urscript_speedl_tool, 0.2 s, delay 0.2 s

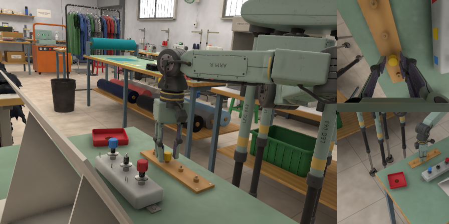R 20 305 689, 0 100 0, -95 0 -32, 35. Camera 1143, 2 27 96, 100 -7 0

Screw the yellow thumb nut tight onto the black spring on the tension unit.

speedl(in_tool([0.000, 0.000, 0.000, 0.00, 0.00, 0.00]), a=5)
rq_move(230)
